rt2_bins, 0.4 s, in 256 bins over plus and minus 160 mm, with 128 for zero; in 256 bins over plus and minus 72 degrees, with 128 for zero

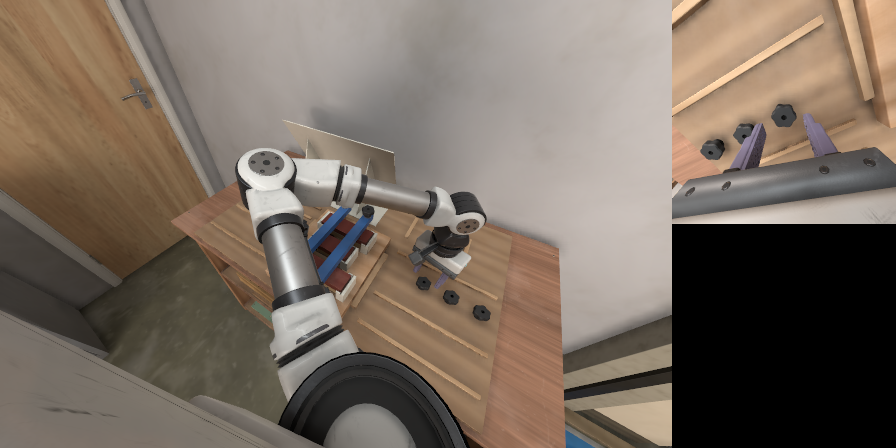R 617 -104 72, 0 0 -100, 50 87 0, 53. Base. Camera 246 26 590, 66 22 -72, 32 -95 0

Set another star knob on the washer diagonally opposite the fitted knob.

0 128 128 103 128 128 128 132 128 128 128
